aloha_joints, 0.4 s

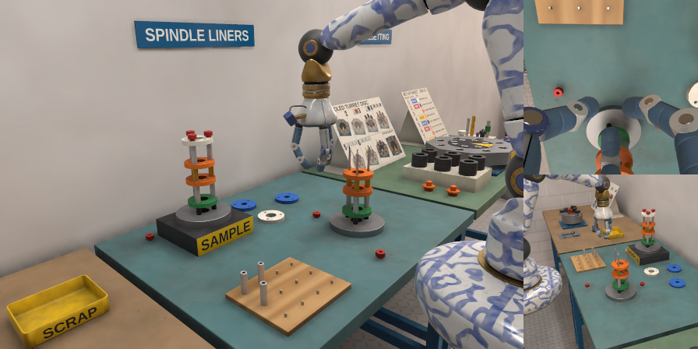R joints 17 16 35 100 -10 67 48, 473 88 1049, -1 0 -100, 89 -45 -1, 25, tips 0 -21 147, 17 10 147, -17 10 146. Torso joints 519. Base. Camera -78 755 1289, 71 -64 -29, -68 -73 -4
[0.298, 0.278, 0.610, 1.753, -0.171, 1.172, 0.831, 0.17, 0.000, -0.021, 0.147, 0.017, 0.010, 0.147, -0.017, 0.010, 0.146, 0.519, 0.000, 0.000, 0.000]

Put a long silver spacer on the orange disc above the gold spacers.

[0.068, 0.392, 0.594, 1.762, -0.242, 1.064, 1.305, 0.18, 0.000, -0.021, 0.147, 0.018, 0.011, 0.147, -0.018, 0.010, 0.147, 0.519, 0.000, 0.000, 0.000]
